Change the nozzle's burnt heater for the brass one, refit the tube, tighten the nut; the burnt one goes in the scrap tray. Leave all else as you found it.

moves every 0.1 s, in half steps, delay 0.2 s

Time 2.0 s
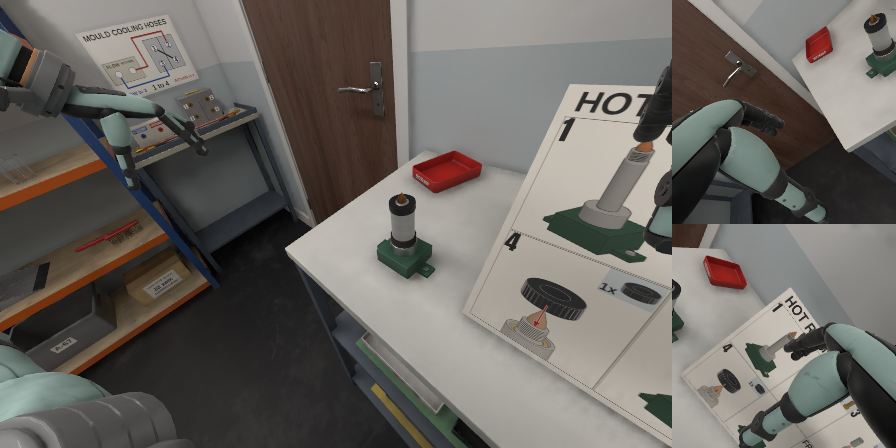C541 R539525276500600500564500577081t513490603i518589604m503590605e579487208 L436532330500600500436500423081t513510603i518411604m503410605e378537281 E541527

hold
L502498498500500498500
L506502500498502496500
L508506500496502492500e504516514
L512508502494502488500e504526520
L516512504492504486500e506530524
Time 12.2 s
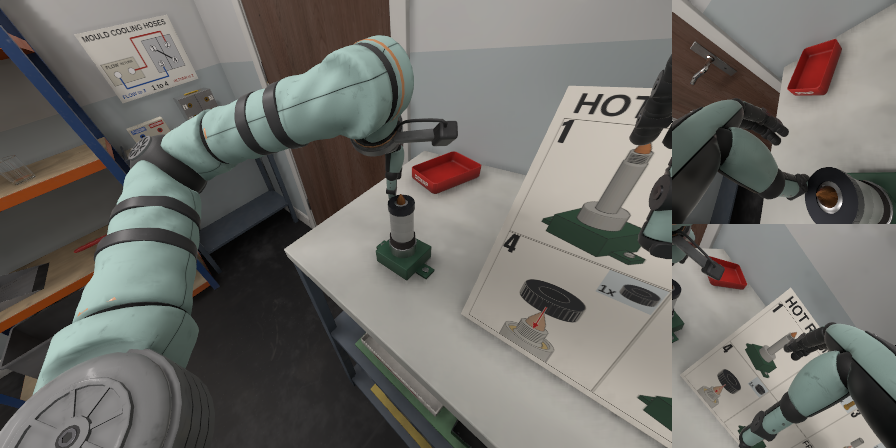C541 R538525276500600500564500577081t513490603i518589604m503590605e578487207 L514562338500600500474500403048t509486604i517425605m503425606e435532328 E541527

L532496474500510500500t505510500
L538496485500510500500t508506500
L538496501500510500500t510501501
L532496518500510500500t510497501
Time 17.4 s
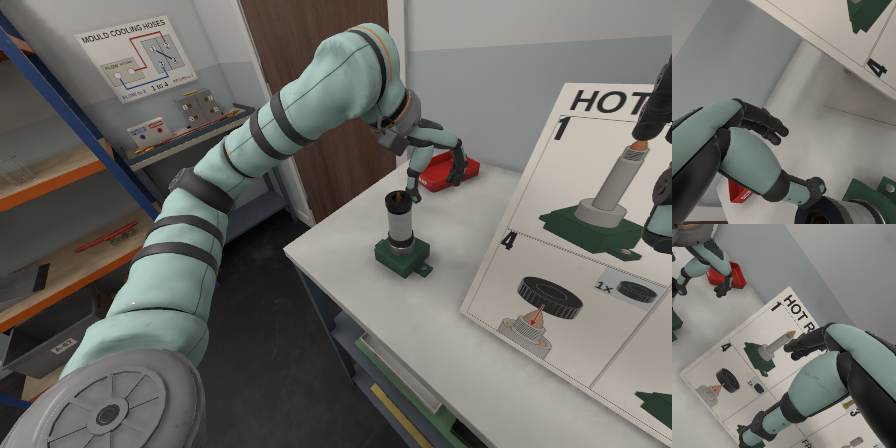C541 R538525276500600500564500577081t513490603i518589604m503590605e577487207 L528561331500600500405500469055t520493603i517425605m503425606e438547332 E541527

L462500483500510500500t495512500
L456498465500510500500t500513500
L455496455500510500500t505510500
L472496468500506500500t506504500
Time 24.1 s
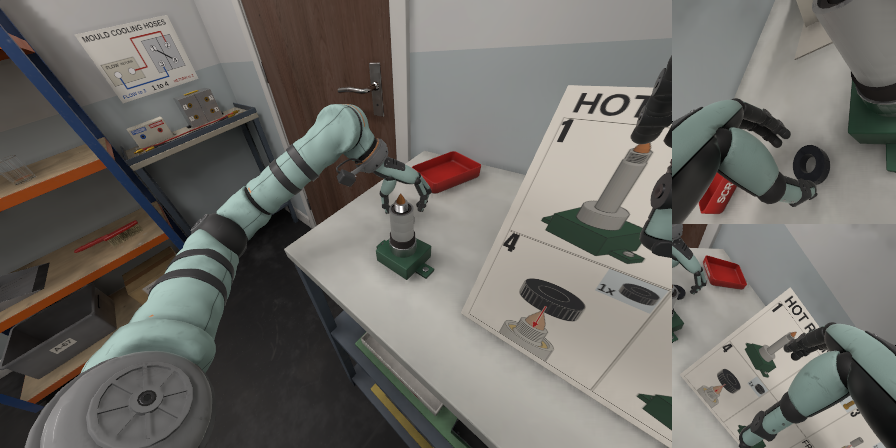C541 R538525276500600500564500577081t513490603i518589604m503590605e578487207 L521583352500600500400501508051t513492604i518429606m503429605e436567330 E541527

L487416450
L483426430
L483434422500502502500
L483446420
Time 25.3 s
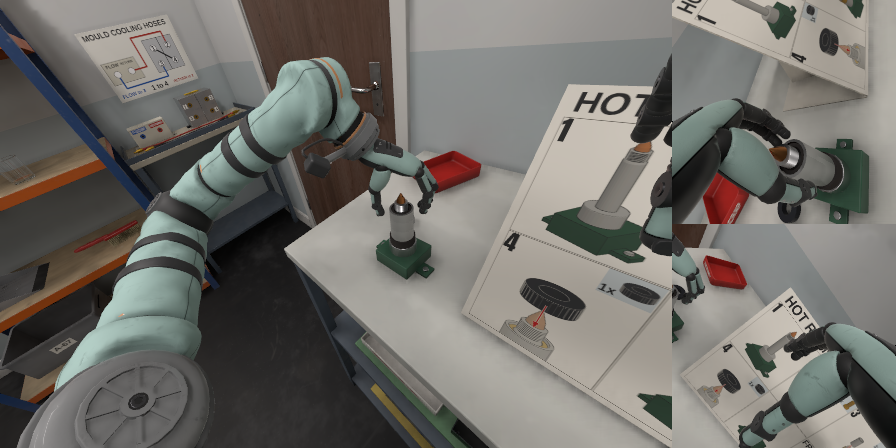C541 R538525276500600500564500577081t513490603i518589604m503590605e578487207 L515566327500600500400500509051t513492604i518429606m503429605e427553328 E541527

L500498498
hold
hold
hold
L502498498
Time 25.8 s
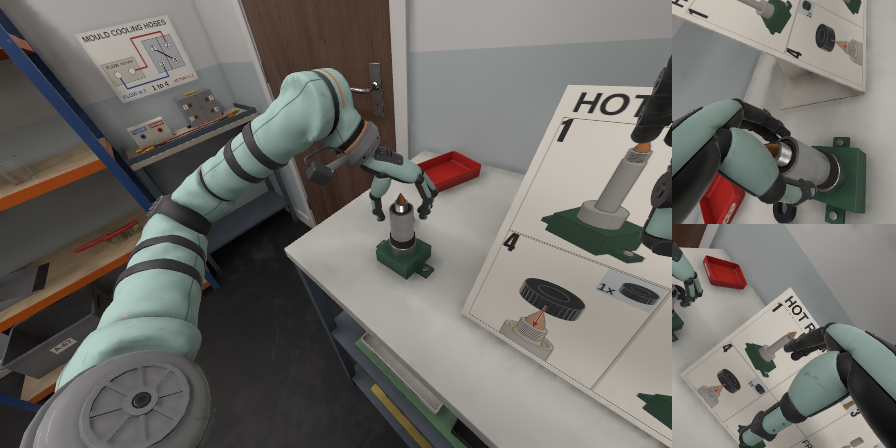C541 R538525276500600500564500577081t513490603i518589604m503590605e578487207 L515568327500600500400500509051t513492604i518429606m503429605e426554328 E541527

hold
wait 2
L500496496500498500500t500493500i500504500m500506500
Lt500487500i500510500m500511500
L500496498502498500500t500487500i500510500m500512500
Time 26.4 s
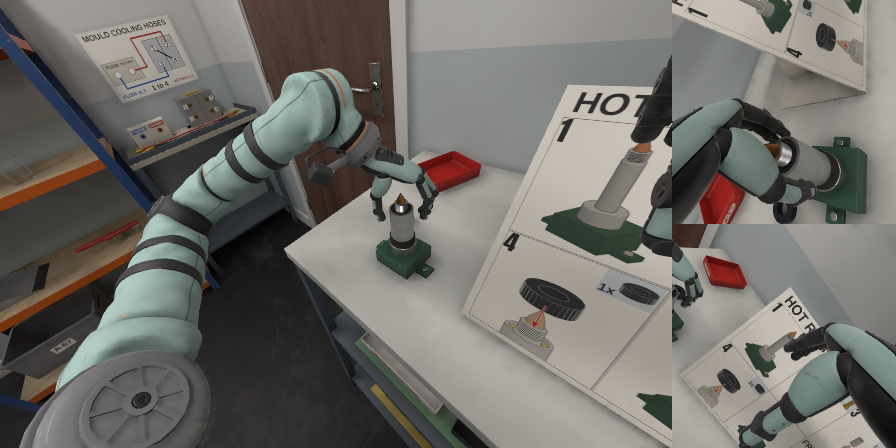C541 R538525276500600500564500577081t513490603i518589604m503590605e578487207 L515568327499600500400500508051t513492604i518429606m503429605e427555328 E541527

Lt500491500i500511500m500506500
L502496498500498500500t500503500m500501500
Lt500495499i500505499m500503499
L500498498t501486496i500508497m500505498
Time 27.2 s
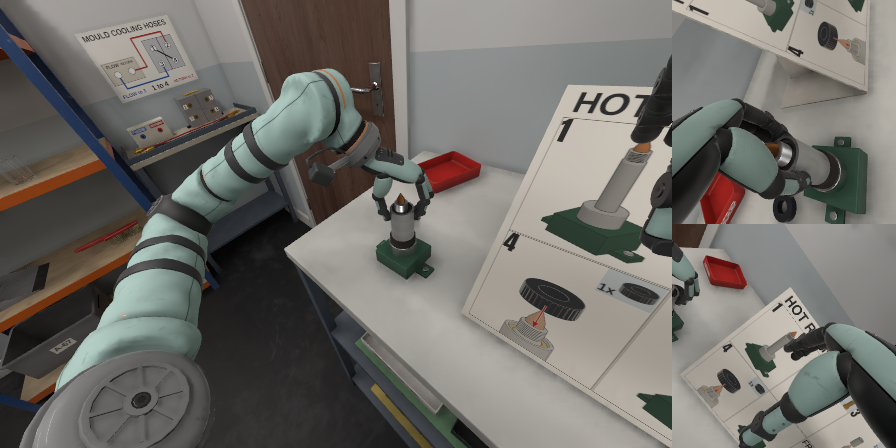C541 R538525276500600500564500577081t513490603i518589604m503590605e578487207 L515568327499600500400499508030t513482604i518439605m503440605e426554328 E541527

L500452496
L500426498t501487497
L500404498t501486497i500510498
L492398504t501484496i500511497m501506498
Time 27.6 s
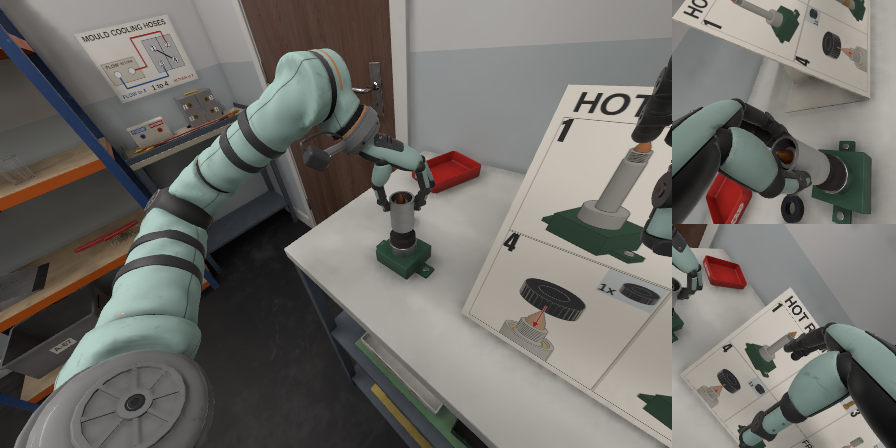C541 R538525276500600500564500577081t513490603i518589604m503590605e578487207 L515561327499600500400499508031t513482605i518439606m503440605e427551329 E541527

L478408516t501483496i499512497
L457454539t502482495i499512497
L437502557e454514487
L429534563
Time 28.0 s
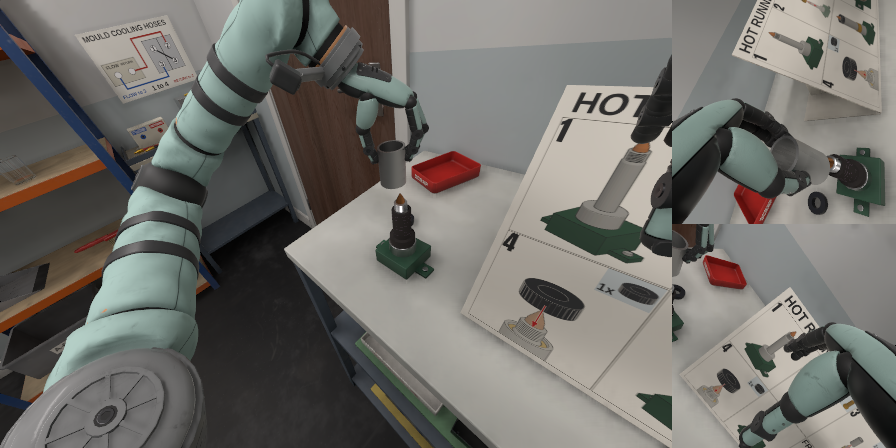C541 R538525276500600500564500577081t513490603i518589604m503590605e578487207 L512542330500600500400500508030t513482604i518439605m503440605e431540329 E541527

L435550559
L459572537
L480592514
L494600502
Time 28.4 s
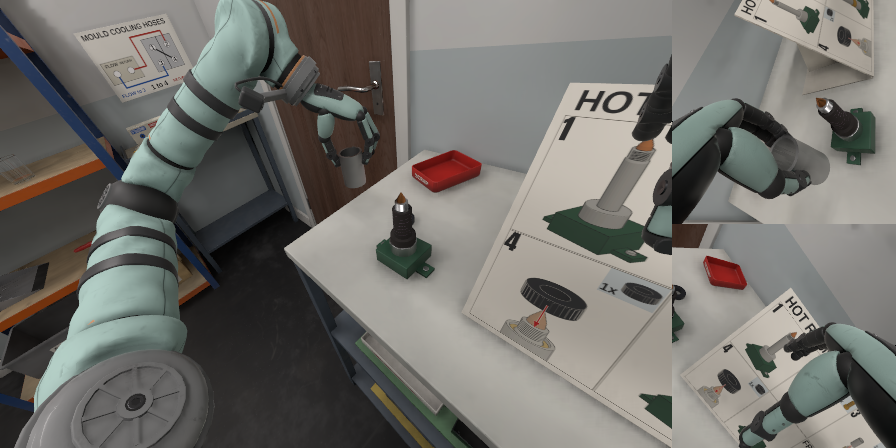C541 R538524276500600500564500577081t513490603i518589604m503590605e578487207 L498551343500600500400500508030t513482604i518439605m503440605e419543324 E541527

L498600498
L498588498e488554494
L498570498
L500548496
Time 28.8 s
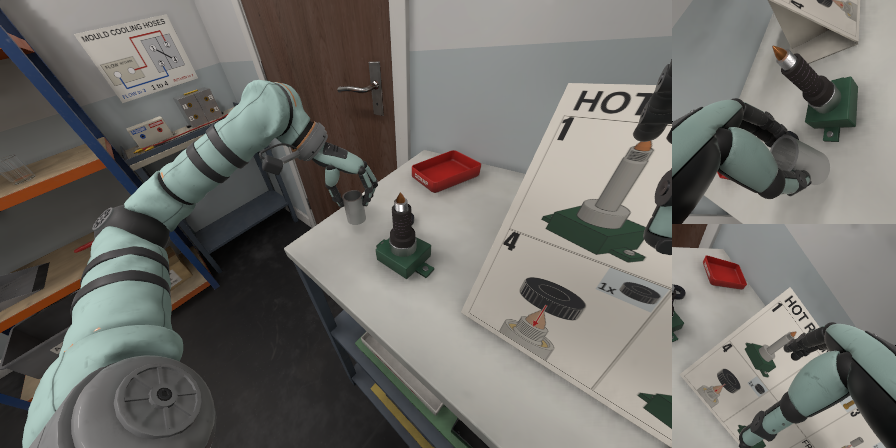C541 R538525276500600500564500577081t513490603i518589604m503590605e578487207 L496573345500600500400500508030t513482604i518439605m503440605e411552321 E541527

L500526496
L500510496
hold
hold
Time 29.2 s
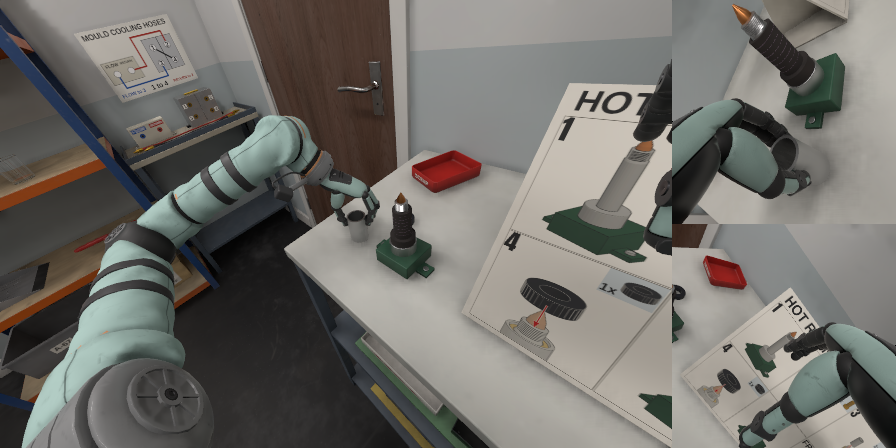C541 R538525276500600500564500577081t513490603i518589604m503590605e578487207 L496584345500600500400500508030t513482604i518439605m503440605e410559320 E541527

L500496496t501486497i499509498m500505499
L500496496500498500500t500495499i500503499m500502499
Lt500501500i500499500m500499500
L500496498500498500500t500501500i500499500
Lt500502500i500498500m500498500
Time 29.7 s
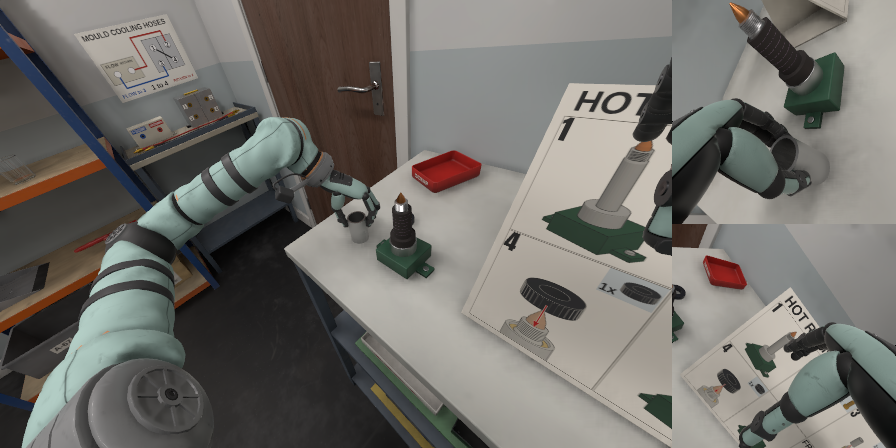C541 R538525276500600500564500577081t513490603i518589604m503590605e578487207 L496584345500600500400500508031t513483604i518439605m503440605e410559320 E541527

L500496496502502500500t500502500i500498500m500497500
Lt500505500i500494500m500494500
L500492498500502500500t500506500i500493500m500493500
L500476498i500495500
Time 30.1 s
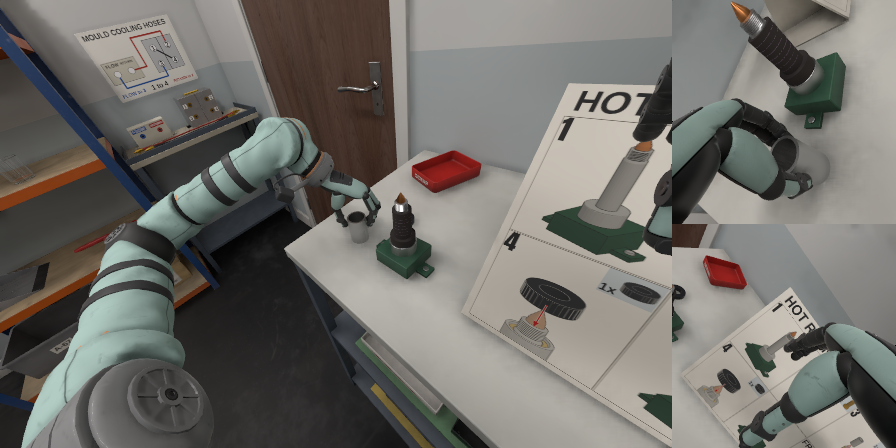C541 R538525276500600500564500577081t513490603i518589604m503590605e578487207 L496584345500600500400500507036t513485604i518437605m503437605e410559320 E541527

L500458496
L500434496
L500414496
L506406492
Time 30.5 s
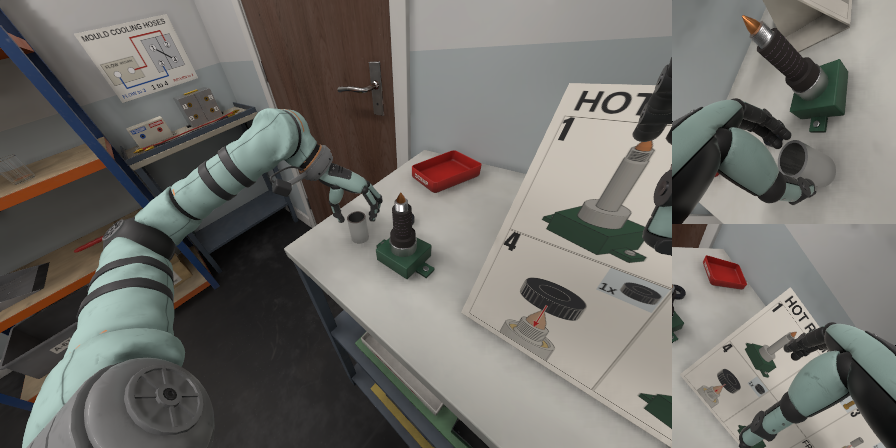C541 R538525276500600500564500577081t513490603i518589604m503590605e578487207 L496579345500600500400500508047t513491604i518430605m503431605e410557320 E541527

L514408482
L534422464
L553442447
L563458437
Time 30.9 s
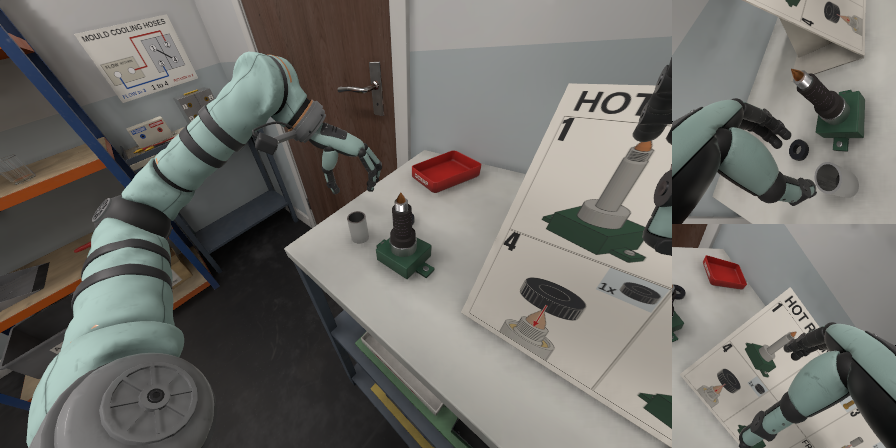C541 R538525276500600500564500577081t513490603i518589604m503590605e578487207 L498560343499600500400499508048t513491604i518430605m503430605e414547323 E541527

L563474435
L549514447
L532554466
L514566484e502550504
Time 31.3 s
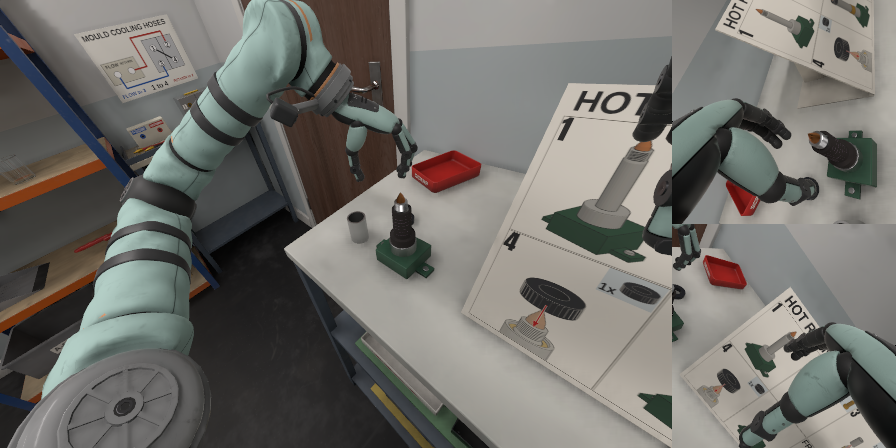C541 R538525276500600500564500577081t513490603i518589604m503590605e578487207 L511551331499600500400499508048t513491604i518430605m503430605e426544328 E541527

L504558494e494546500
L500542496500502498500
L500524496
L500510496
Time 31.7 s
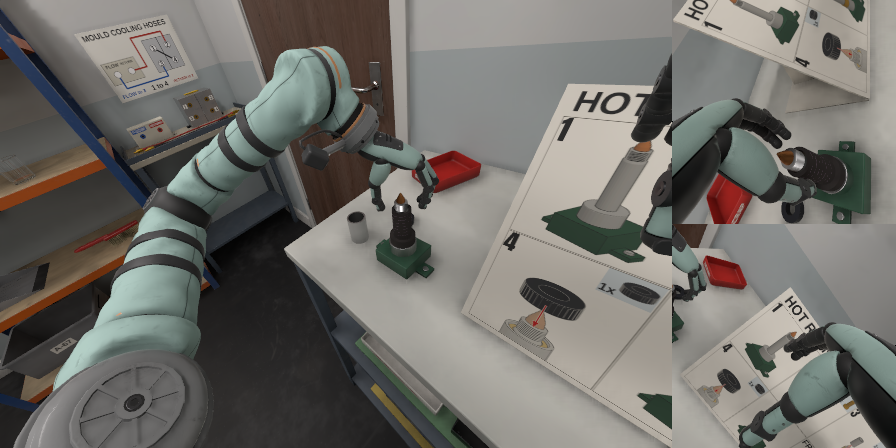C541 R538525276500600500564500577081t513490603i518589604m503590605e578487207 L515564327500600500400500508048t513491604i518430605m503430605e427552328 E541527

hold
hold
hold
L500496498500498500500t500494500i500505500m500505500
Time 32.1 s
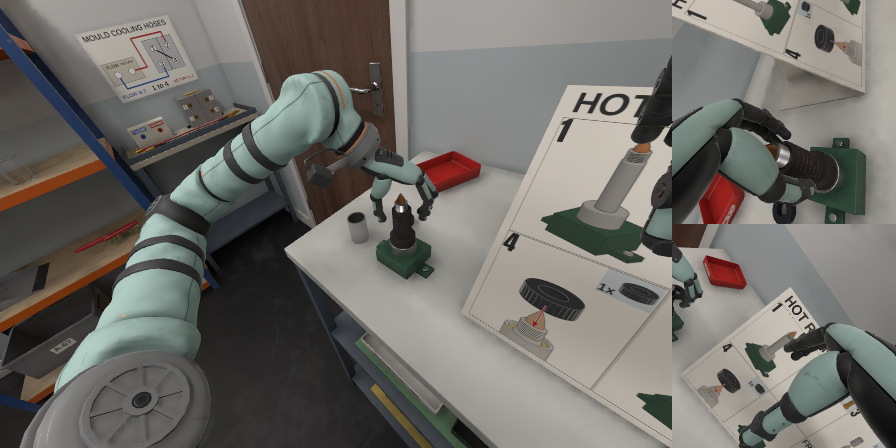C541 R538525276500600500564500577081t513490603i518589604m503590605e578487207 L515568327500600500400500509048t513491604i518430605m503430605e426554328 E541527

Lt500488500i500511500m500511500
L502496498500498500500t500488500i500512500m500512500
L502496498500496500500t500489500i500512500m500512500
Lt500497500i500506500m500505500
Lt500500499i500502500m501500500
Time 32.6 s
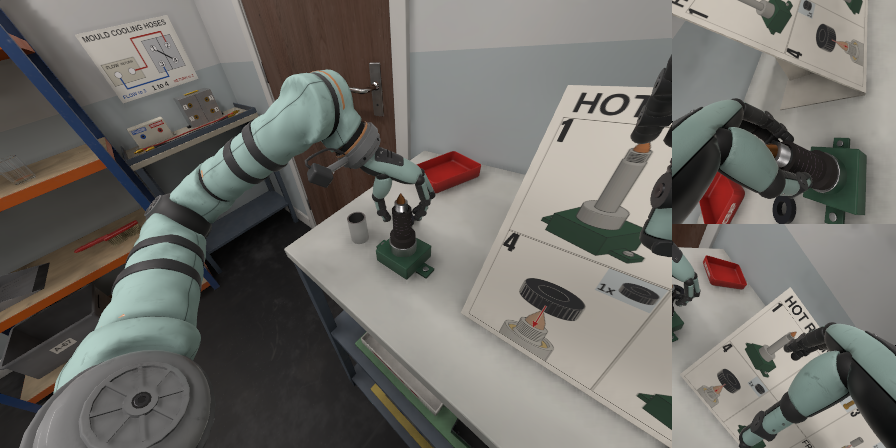C541 R538525276500600500564500577081t513490603i518589604m503590605e578487207 L515568327500600500400500508030t513482605i518440606m503440605e426554328 E541527

L500498496500502500500t501493498i499506498m500501499
Lt501485496i499510497m500504498
L500496498500502500500t502480495i499512496m500506498
L500492498
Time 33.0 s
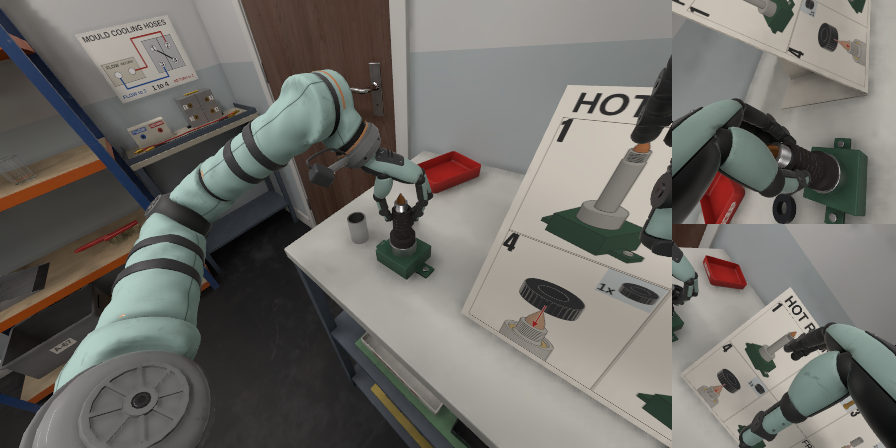C541 R538525276500600500564500577081t513490603i518589604m503590605e578487207 L515568327500600500400500507025t513481604i518443606m504443605e426554328 E541527

L500476496502498500500i499513496m501506498
L500454496502494500500
L500428496500488500500
L500408496500482500500
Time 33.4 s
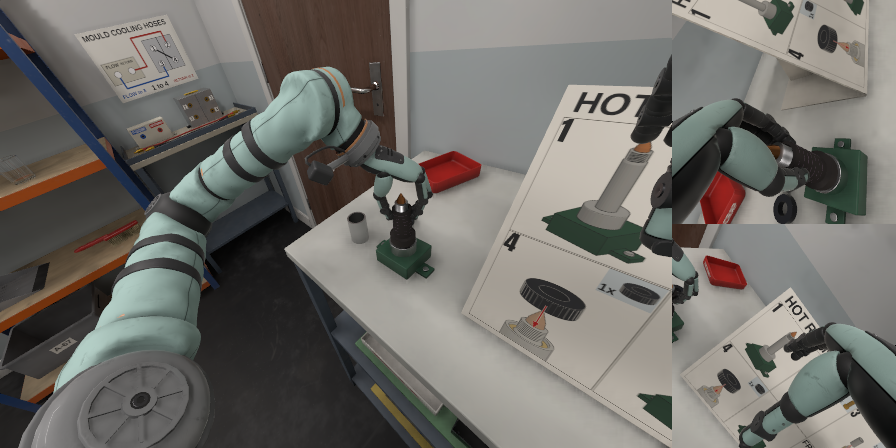C541 R538525276500600500564500577081t513490603i518589604m503590605e578487207 L515566327500600500400500507022t513479604i518444605m503444605e426553328 E541527

L500396498500480500500
L504400504500480500500
L520428528500476500500
L537462554502474498500
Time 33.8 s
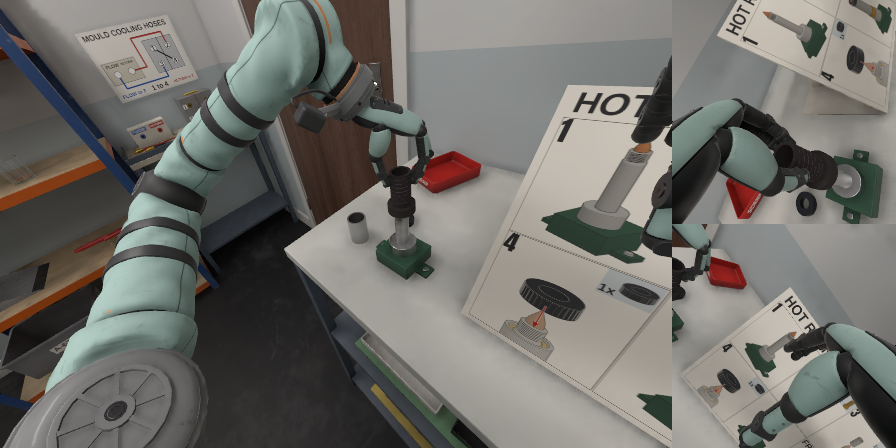C541 R538525276500600500564500577081t513490603i518589604m503590605e578487207 L515548327500600500400500495023t513479604i517444605m504444605e430542329 E541527

L547496571502476498500
L551522577502478500500
L551534577502480500500
L551534577502480500500e560532509
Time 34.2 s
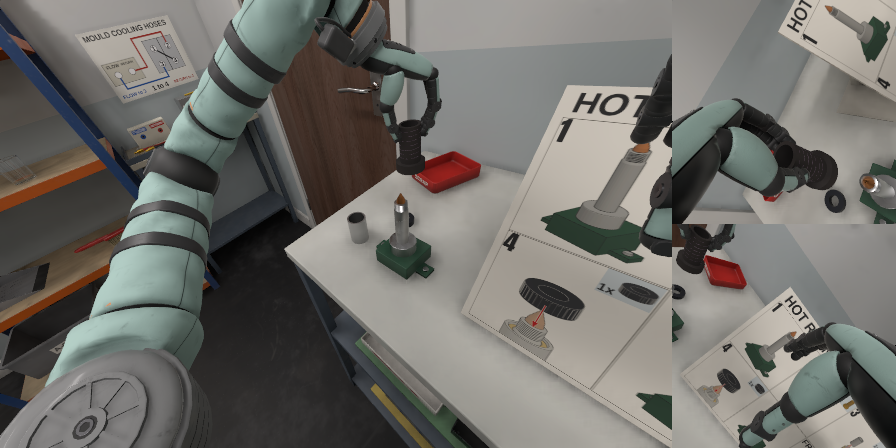C541 R538525276500600500564500577081t513490603i518589604m503590605e578487207 L522539338500600499403500477023t513479604i517444605m504444605e439537330 E541527

L551534577504480498500
L553534579504480498500
L553534579502478500500
L551534577502478500500
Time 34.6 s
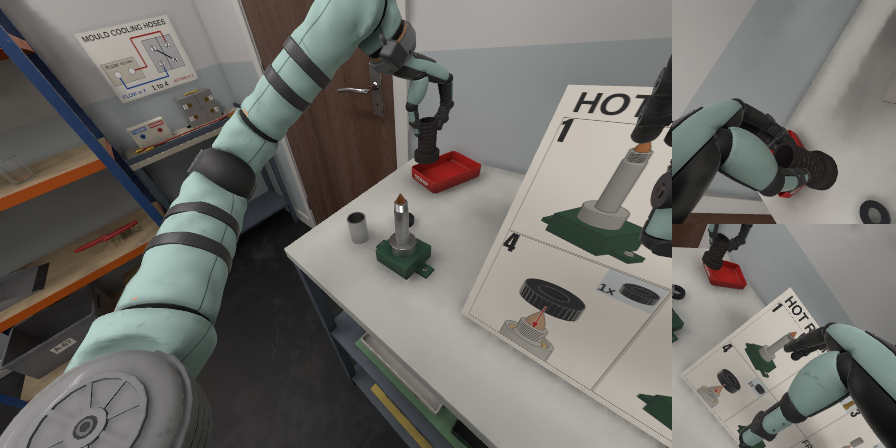C541 R538525276500600500564500577081t513490603i518589604m503590605e578487207 L534547356500600499407499463023t513479604i517444605m504444605e452542332 E541527

L551534577504480498500
L551534577504480498500
L545542569504480500500
L537546556506480500500
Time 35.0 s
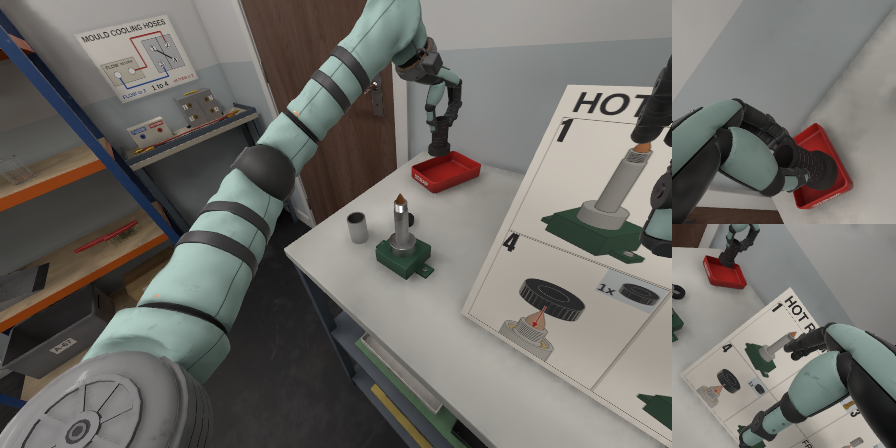C541 R538525276500600500564500577081t513490603i518589604m503590605e578487207 L545555374500600498414499449023t513479604i517444605m504444605e468543330 E541527

L522542532506484500500
L508534510504490500500
L500520500
hold
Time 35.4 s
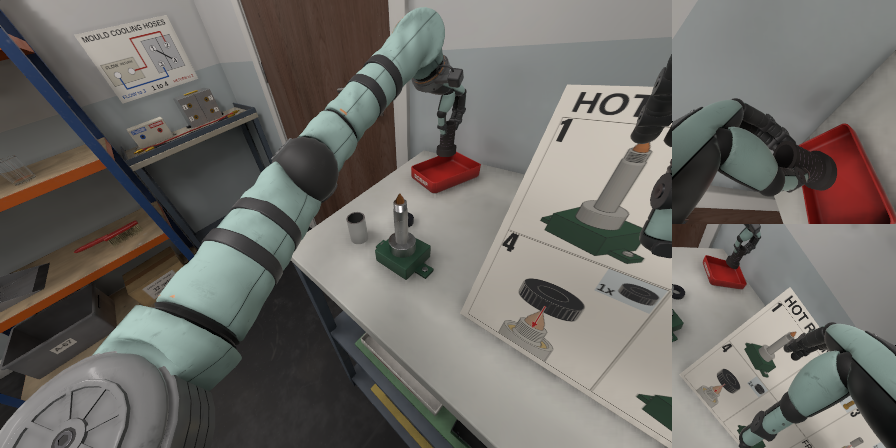C541 R538525276500600500564500577081t513490603i518589604m503590605e578487207 L553565386500600499422499437022t513479604i517444605m504444605e482542325 E541527

hold
hold
L498496496t500481494i500513496m500506498
hold
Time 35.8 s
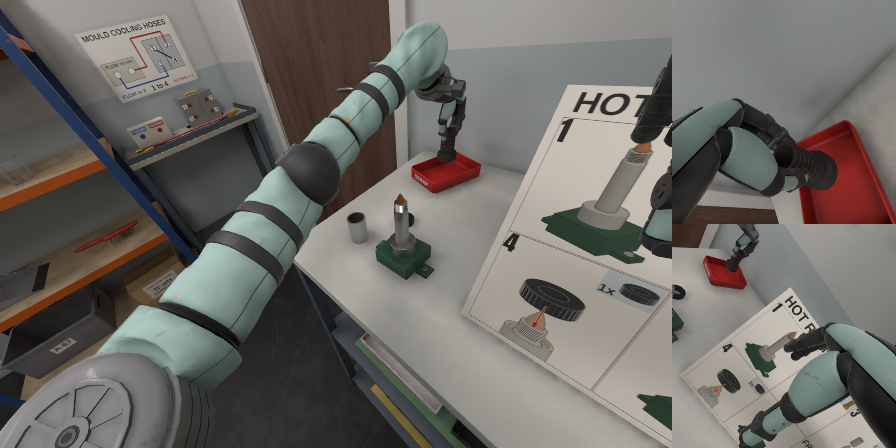C541 R538525276500600500564500577081t513490603i518589604m503590605e578487207 L554568387500600500423500436022t513479604i517444605m504444605e483544325 E541527

L498504494
L500520492
L500532492
L498538494
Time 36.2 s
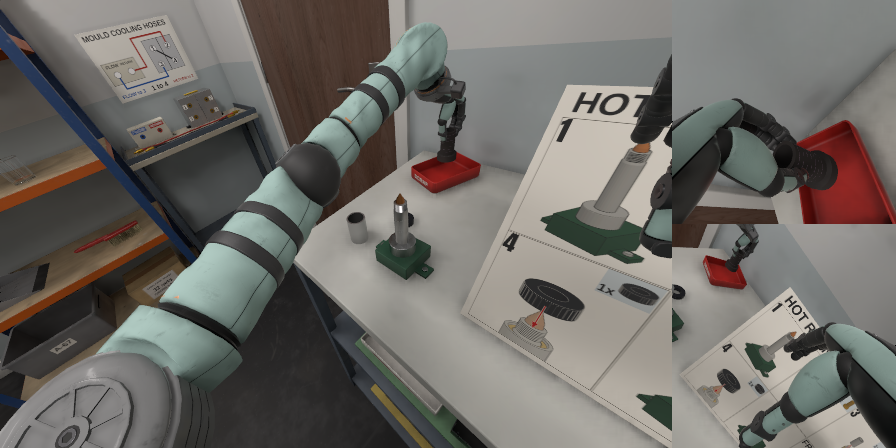C541 R538525276500600500564500577081t513490603i518589604m503590605e578487207 L554568387500600500423500436022t512479604i519444605m503444605e482544326 E541527

L498536494
L498526494t503482495
L498512494
L498502494
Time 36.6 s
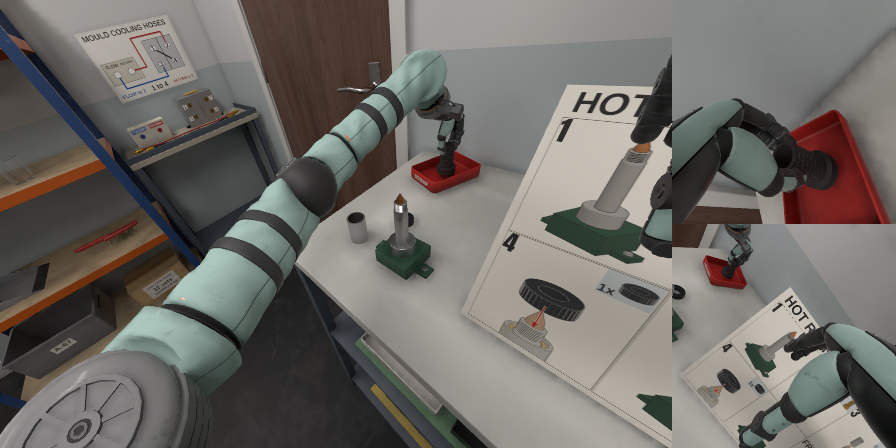C541 R538525276500600500564500577081t513490603i518589604m503590605e578487207 L554577387500600500423500436022t512479604i519444605m503444605e480550327 E541527

hold
hold
hold
hold
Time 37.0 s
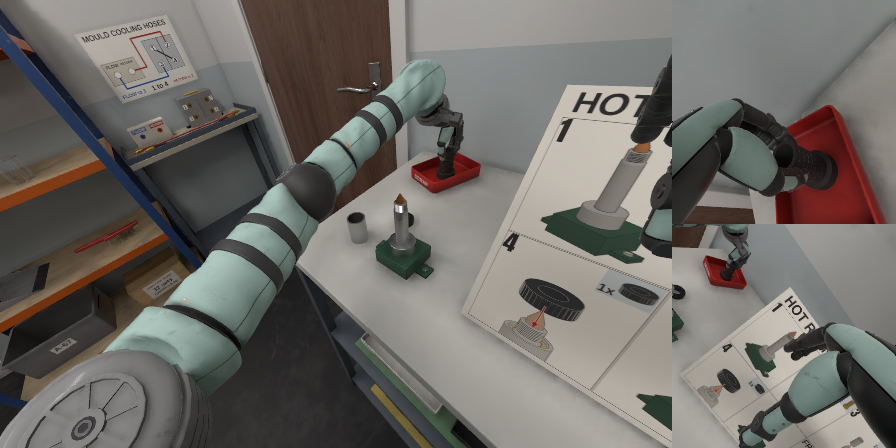C541 R538525276500600500564500577081t513490603i518589604m503590605e578487207 L554580387500600500423500436022t513479604i519444605m503444605e480552327 E541527

L498494494
L496494494
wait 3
L498496494500498500500t501491498i499507498m500503499
Lt500501500i500501500m500501500
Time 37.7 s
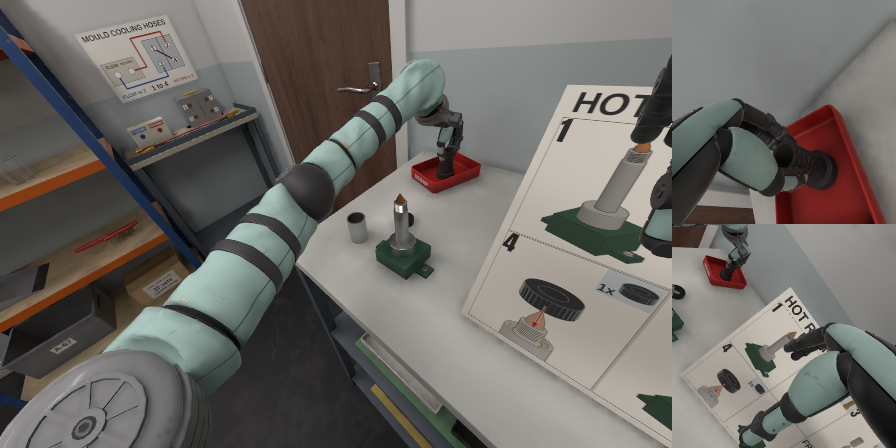C541 R538525276500600500564500577081t513490603i518589604m503590605e578487207 L554580387500600500423500436022t513479604i519444605m503444605e479552327 E541527

L498496496500498500500i500499500m500499500
Lt500501500i500498500m500498500
Lt500501500i500498500m500497500
Lt500502500i500497500m500497500
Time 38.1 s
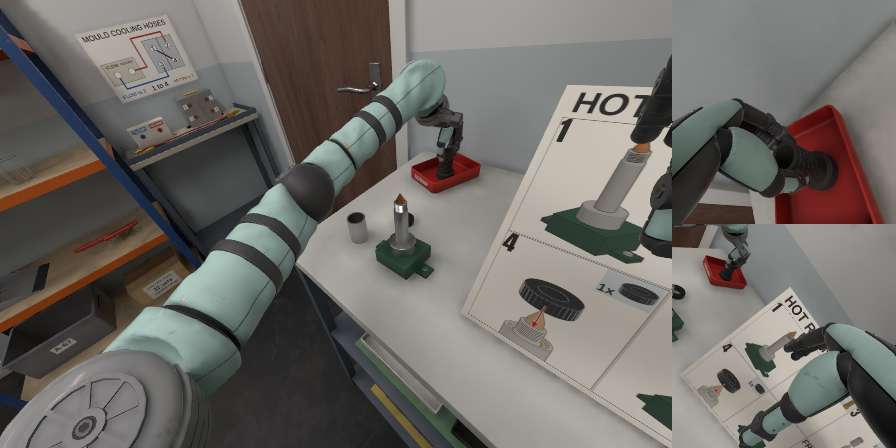C541 R538525276500600500564500577081t513490603i518589604m503590605e578487207 L554580387500600500424500435026t513482605i519442606m503443605e479552327 E541527

L500496496502502500500t500508500i500492500m500492500
L500492496t500511500i500488500m500488500
L498474494500500500500t500509500i499490500
L496452494
L490430490500496500500
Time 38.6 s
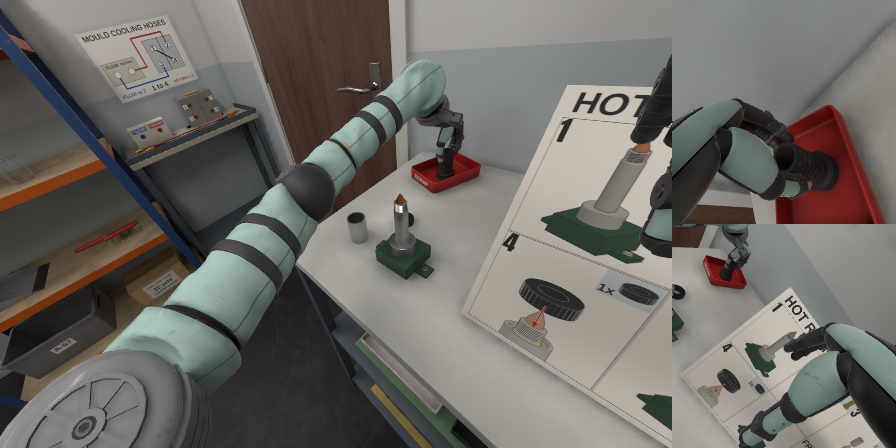C541 R538525276500600500564500577081t513490603i518589604m503590605e578487207 L554579387500600500424500435040t513488605i519435606m503435605e479552327 E541527

L480414484500494500500
L456420473500492500500
L431436461500492500500e422490523
L417452455500494500500e402494521
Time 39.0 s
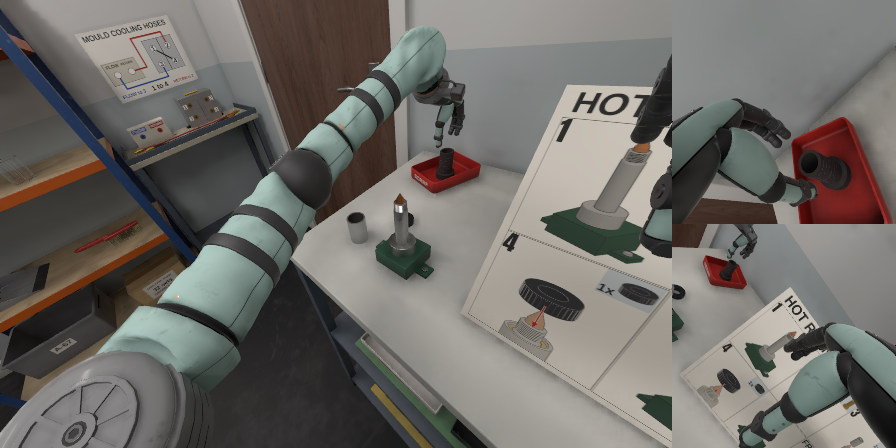C541 R538525276500600500564500577081t513490603i518589604m503590605e578487207 L551566386500600500425500433051t513493605i518429606m503429605e478545327 E541527

L411464449498494500500
L409472447498494502500
L409472447498494502500
L411470447496494500500
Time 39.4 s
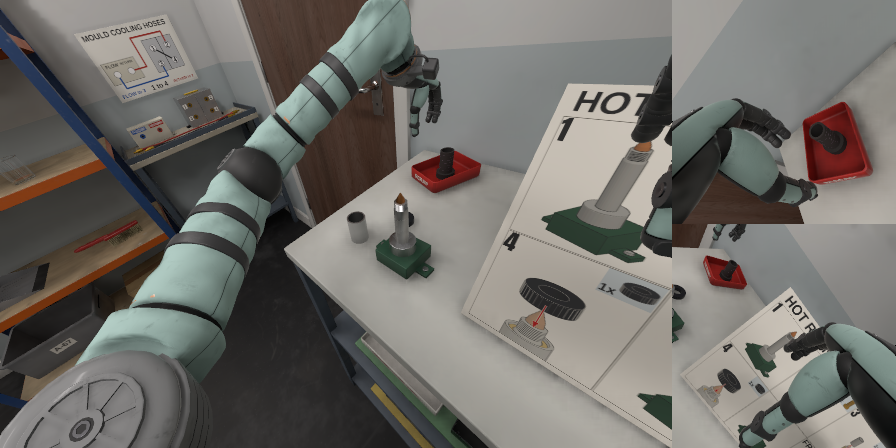C541 R538525276500600500564500577081t513490603i518589604m503590605e578487207 L535555376501600501429502429051t513493605i518429606m503429605e457543332 E541527

L411470449496494502500
L415472451496494502500
L423474457496494502500
L442478467498496502500
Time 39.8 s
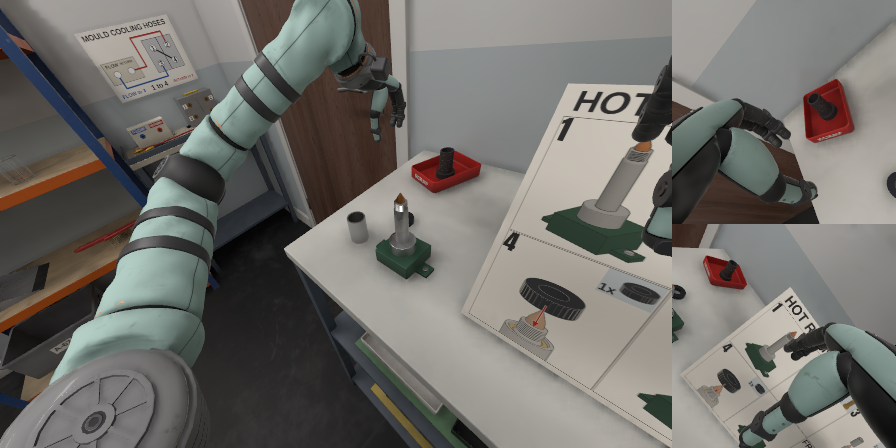C541 R538525276500600500564500577081t513490603i518589604m503590605e578487207 L515549365501600502433502426051t513493605i518429606m503429605e436539330 E541527

L462486477
L482492486498498500500
hold
hold
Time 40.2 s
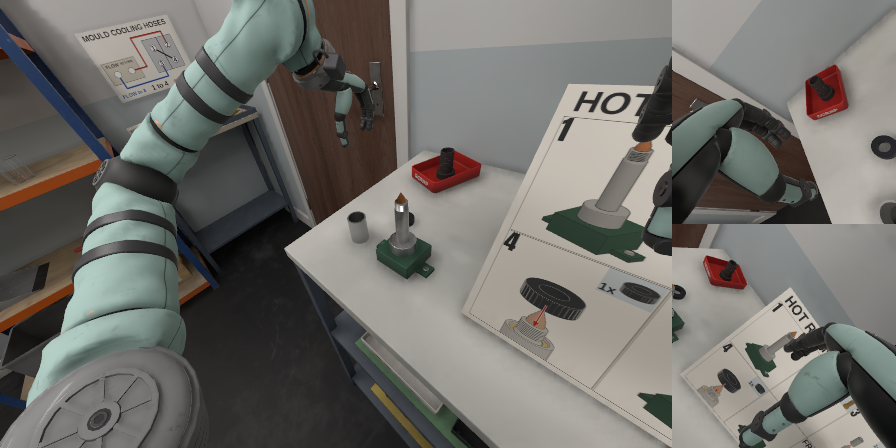C541 R538525276500600500564500577081t513490603i518589604m503590605e578487207 L502545359500600501435501424051t513493605i518429606m503429605e423535325 E541527

hold
hold
hold
L500496496 E492500
E470498
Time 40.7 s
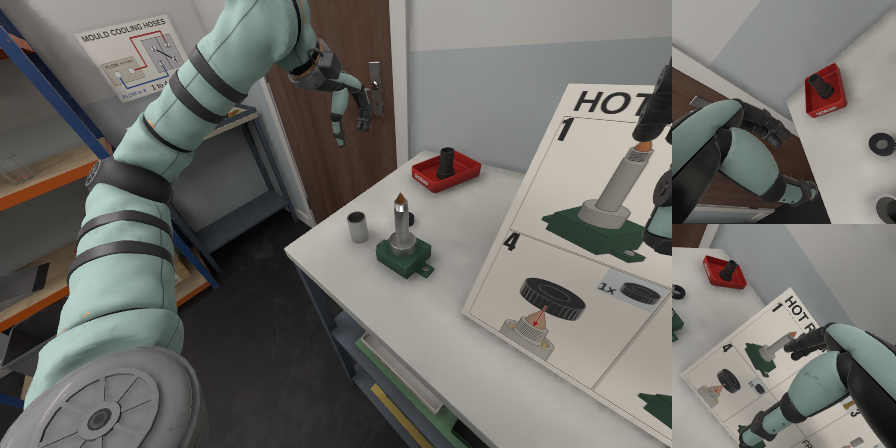C541 R538525276500600500564500577081t513490603i518589604m503590605e578487207 L501545358500600500436500423051t513493605i518429606m503429605e422535324 E541527

E439497
E406495
E381494
E368493
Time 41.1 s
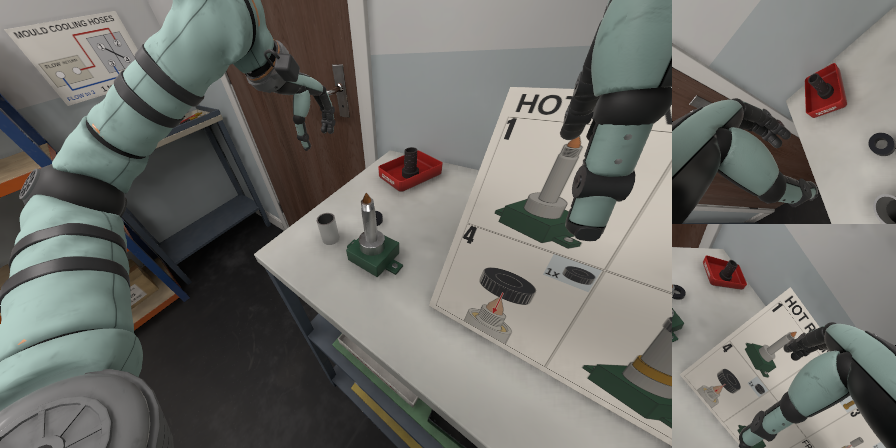C542 R530524281500600500551500586081t513490603i518589604m503590605e580486219 L481544356500600500449500414051t513493605i518429606m503429605e407534311 E531527

E370493
E386493
E414495
E450497
